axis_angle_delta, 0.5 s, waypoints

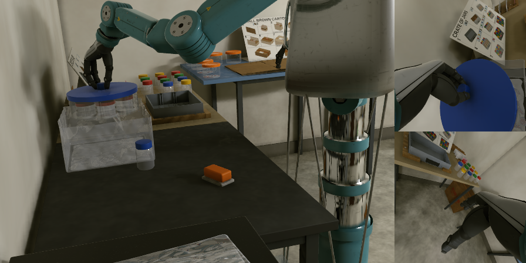R 357 -466 941, 0 0 -100, 100 0 0, 96, tips 15 -12 123, 21 106 124, 4 106 125. L 620 323 1014, 0 0 -100, -100 -5 0, 18, tips 16 -29 124, 22 -63 126, 5 -62 125. Base. Camera -342 1220 1262, 55 -78 -31, -83 -56 -6

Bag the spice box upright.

right position: 0.0 0.0 0.0
left position: 0.1 0.0 -9.1; rotation: 0.44 -0.62 -0.65 0.2; gripper: 0.4; thumb: 0.0 -3.6 -1.6; index: -0.2 2.1 -0.8; middle: 0.0 1.8 -0.9
